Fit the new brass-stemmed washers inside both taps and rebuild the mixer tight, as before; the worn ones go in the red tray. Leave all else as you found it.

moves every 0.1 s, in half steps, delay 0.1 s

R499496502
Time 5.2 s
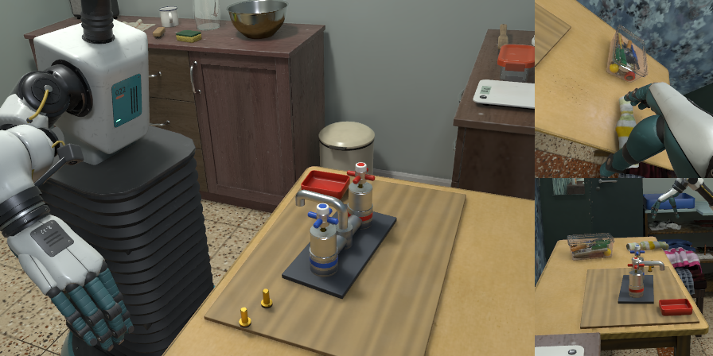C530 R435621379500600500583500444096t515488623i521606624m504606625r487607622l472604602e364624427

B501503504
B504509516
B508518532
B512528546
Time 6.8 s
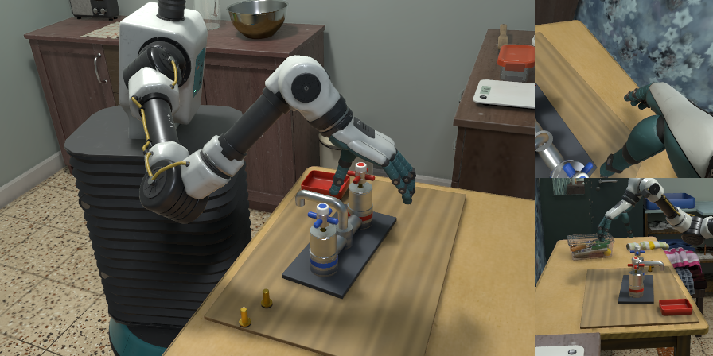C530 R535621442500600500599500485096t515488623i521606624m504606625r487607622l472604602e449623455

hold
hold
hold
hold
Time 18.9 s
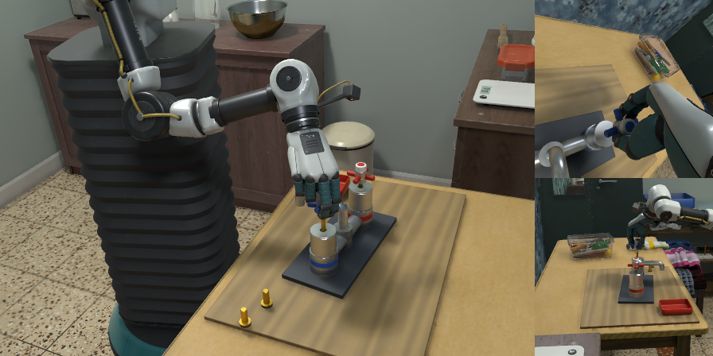C530 R515631448500600500523500403017t515531623i523562625m506563624r489543556l478541551e436604499

R424506524500518500500
R415528527500526500500t501511497i499495499
R414548529500530500500
R423560528500530500500
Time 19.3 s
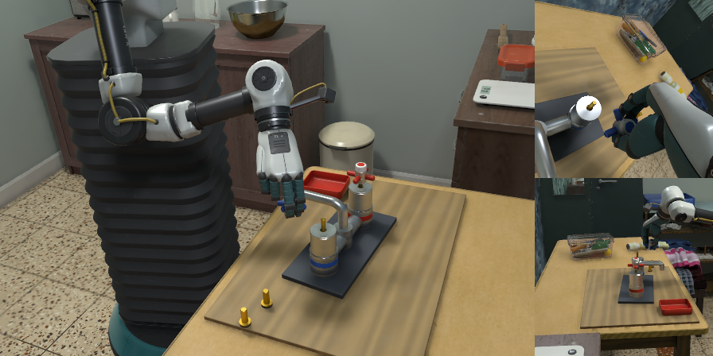C530 R500634453501600500508500400018t515530624i523563625m506563625r489543556l478541551e424606498

R442576521501530502500
R467586513501528502500t501509497i500495498
R488584507500528500500
R497572503500528500500i500496499
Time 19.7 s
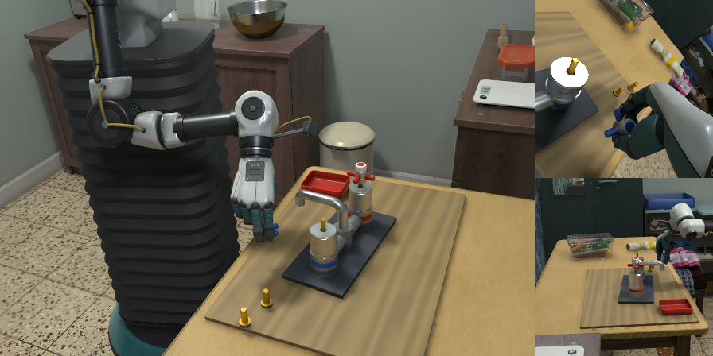C530 R489651456500600500487500401018t515530624i523562625m506563625r489543556l478541551e415609505

R502552501500522500500m500497499
R499538502500516500500
R499524502t502509498
R499516502
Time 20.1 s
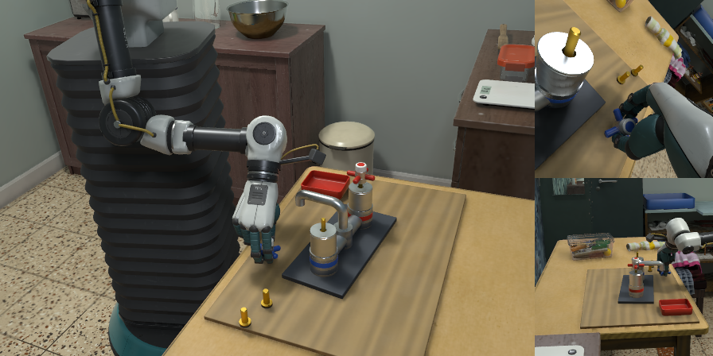C530 R489662456500600500473500404018t515530623i524563625m507563625r489543556l478541551e420610509

R500508500
R499504502
R501500502
hold
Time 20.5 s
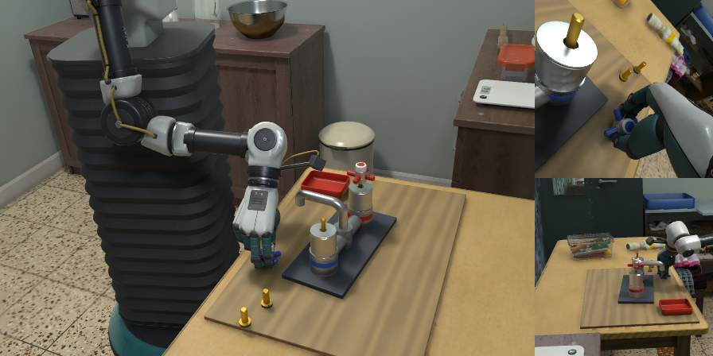C530 R489664456500600500473500404018t515530624i524563625m507563625r489543556l478541551e421610510

hold
R499498502
hold
Rt500505499i500498499m500498499
R499494502t500500499i500499500m500499500
Rt500498500i500502500m500502500
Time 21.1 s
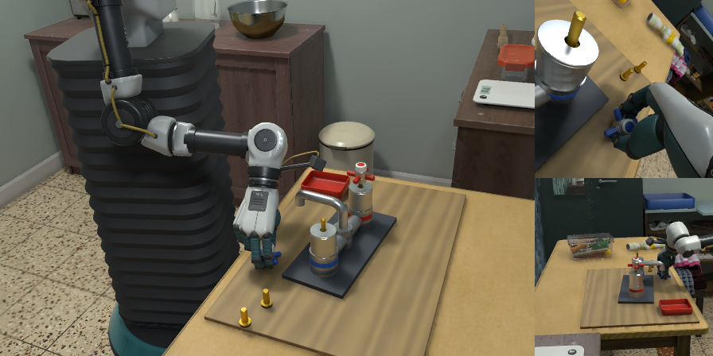C530 R489665456500600500473500404018t515529624i524563625m507563625r489543556l478541551e421610510

R500494500t500496500i500505500m500505500
R500488500t500490500i500512500m500512500r500499502l500499501
R499476502t500480500i500521500m500519500r501496503l501497503
R501458502t500485500i500515500m500514500r500499505l501498505
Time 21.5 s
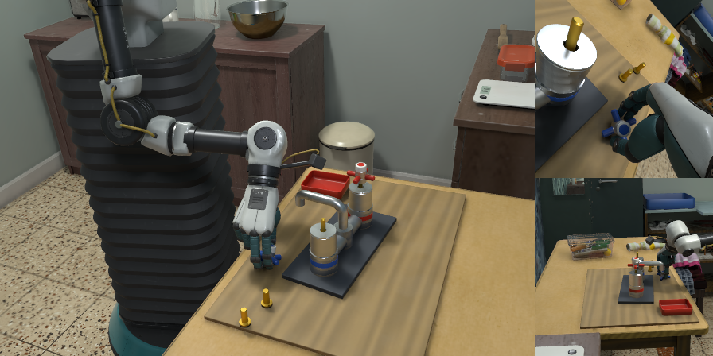C530 R489663456500600500473500404035t515522624i524572625m507572625r490542557l478541551e421610510

R504438501t500492500r500499503
R520424495499498502500i500501500r500501505
R547422489l500501503
R570424481500498500500
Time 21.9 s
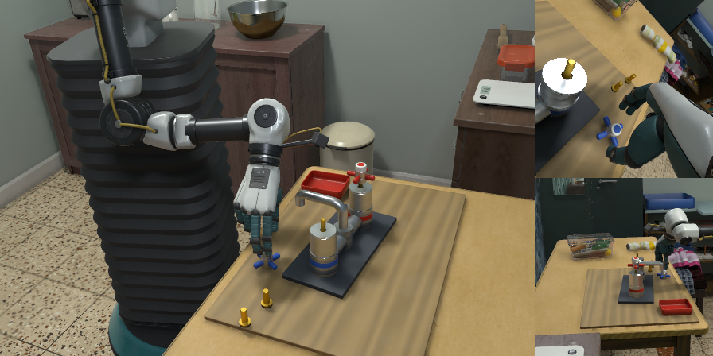C530 R492650455500600500474500404058t515510624i524584625m507583625r490541562l478539556e421609507

R579426479500496500500r500500502l500500502
R575428480
R568434482500498500500l501500501
R556444485498498499500r500499501l501500501
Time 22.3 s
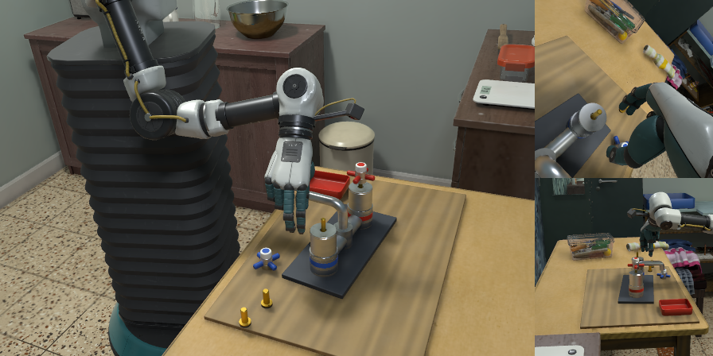C530 R508636451500600500475500403058t515510624i524584625m507583625r490541565l478539558e438605504

R543456489
R526472495500498500500
R511486499
hold
